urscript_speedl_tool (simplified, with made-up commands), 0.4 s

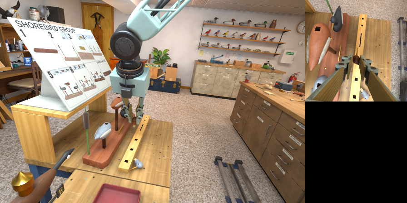R -52 319 589, 6 93 37, 98 1 -18, 21. Camera 1254, 3 37 93, 100 -9 0

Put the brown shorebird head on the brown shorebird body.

speedl(in_tool([0.134, -0.112, -0.176, 0.02, -0.01, -0.02]), a=5)
rq_move(255)
